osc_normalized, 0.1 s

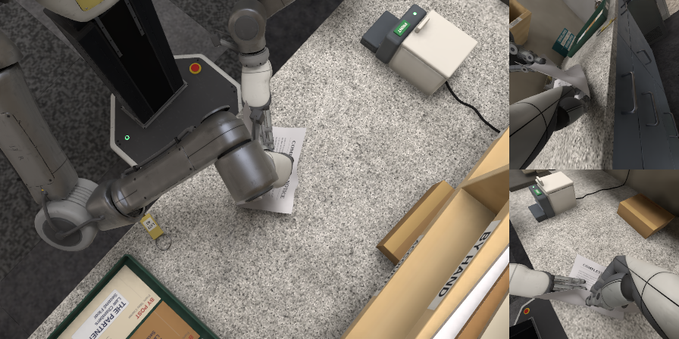R 470 -62 127, -61 6 -79, 72 45 -52, 0, tips 18 46 135, 19 58 137, 7 48 68, -11 47 60. L 386 59 -13, 22 15 -96, -60 80 -1, 39, tips 31 -105 100, 29 -154 105, 5 -166 110, -19 -156 106. Camera 623 -233 953, -15 17 -97, 75 66 -1

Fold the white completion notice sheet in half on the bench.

[0.023, 0.016, -0.018, -0.064, 0.089, 0.001, 1.00, 0.000, 0.000, 0.000, 0.000, 0.000, 0.000, 0.000, 0.000, 0.000, 0.000, 0.000, 0.000, 0.000, 0.000, 0.000, 0.000, 0.000, 0.000, 0.18, 0.000, 0.000, 0.000, 0.000, 0.000, 0.000, 0.000, 0.000, 0.000, 0.000, 0.000, 0.000]
